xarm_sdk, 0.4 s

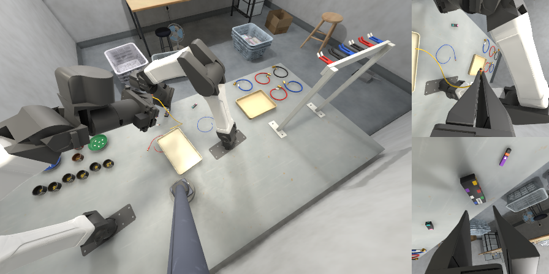R 415 -155 43, 34 -36 -87, 79 61 6, 38. L 245 -77 310, 32 -77 -55, 5 -57 82, 3. Camera -108 -38 626, 38 -28 -88, -59 -81 0
right.set_servo_cartesian([415.5, -154.6, 42.7, 176.3, 29.3, 126.2])
right.set_gripper_position(427)
left.set_servo_cartesian([245.5, -77.2, 310.3, 123.8, -8.2, 16.9])
left.set_gripper_position(33)

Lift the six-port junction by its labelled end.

left.set_servo_cartesian([245.4, -77.2, 310.2, 123.8, -8.2, 16.9])
left.set_gripper_position(0)
